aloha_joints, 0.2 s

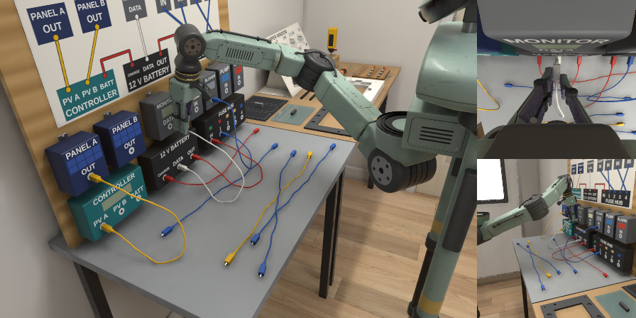R joints 39 111 -73 84 99 -98 49, 805 61 212, 25 0 -97, 0 -100 0, 12. Torso joints 590. Base. Camera 174 795 648, 45 -73 -51, -87 -49 -6
[0.681, 1.943, -1.280, 1.462, 1.730, -1.718, 0.852, 0.10, 0.590, 0.000, 0.000, 0.000]

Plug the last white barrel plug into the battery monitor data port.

[0.682, 1.942, -1.281, 1.464, 1.725, -1.714, 0.853, 0.00, 0.590, 0.000, 0.000, 0.000]
